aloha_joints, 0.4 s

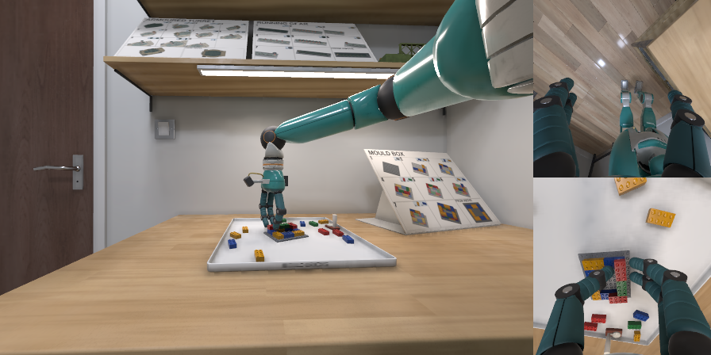R joints 106 97 -87 98 101 -76 45, 495 -435 36, 1 0 -100, 93 -36 1, 21, tips 0 -20 145, 12 18 147, -12 18 147. L joints 138 69 -85 103 -63 95 -26, 470 156 219, 0 0 -100, 0 -100 0, 126, tips 0 75 145, 12 -74 147, -12 -74 147. Torso joints 385. Base. Head -46 0. Camera 158 -65 161, 70 -72 0, -72 -70 0
[2.403, 1.212, -1.475, 1.804, -1.105, 1.658, -0.451, 1.00, 0.000, 0.075, 0.145, 0.012, -0.074, 0.147, -0.012, -0.074, 0.147, 1.847, 1.688, -1.526, 1.711, 1.765, -1.334, 0.787, 0.17, 0.000, -0.020, 0.145, 0.012, 0.018, 0.147, -0.012, 0.018, 0.147, 0.385, 0.000, 0.000, 0.000, -0.800, -0.001]

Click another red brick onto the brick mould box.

[2.403, 1.212, -1.475, 1.805, -1.105, 1.658, -0.451, 1.00, 0.000, 0.075, 0.145, 0.012, -0.074, 0.147, -0.012, -0.074, 0.147, 1.866, 1.720, -1.509, 1.770, 1.730, -1.338, 0.899, 0.17, 0.000, -0.020, 0.145, 0.012, 0.018, 0.147, -0.012, 0.018, 0.147, 0.385, 0.000, 0.000, 0.000, -0.798, -0.001]
